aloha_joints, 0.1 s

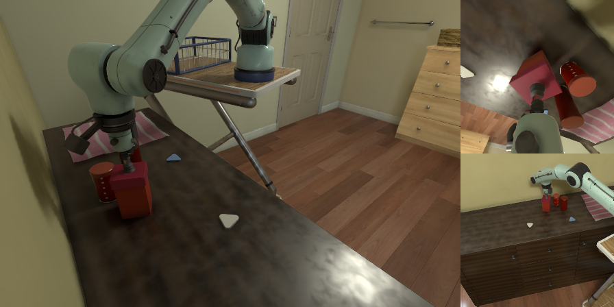R joints 72 65 -9 59 9 57 -21, 364 -768 106, 0 0 -100, -86 -50 0, 0. Camera 764 -991 385, -48 72 -50, 83 56 0
[1.261, 1.131, -0.150, 1.033, 0.163, 0.988, -0.373, 0.00]

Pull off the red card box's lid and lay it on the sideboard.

[1.262, 1.129, -0.150, 1.034, 0.163, 0.989, -0.374, 0.00]
